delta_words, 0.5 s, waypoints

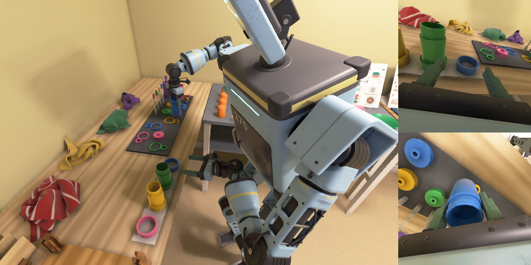R -137 601 1046, 0 100 1, 62 0 -78, 58. L -45 643 598, -93 17 32, 32 0 95, 80. Base. Camera 718, 0 61 79, 100 -1 0

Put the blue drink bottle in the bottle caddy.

R right 4 up 14 near 187 tipnear 1 close 10 L right 0 tipaway 0 B500500500
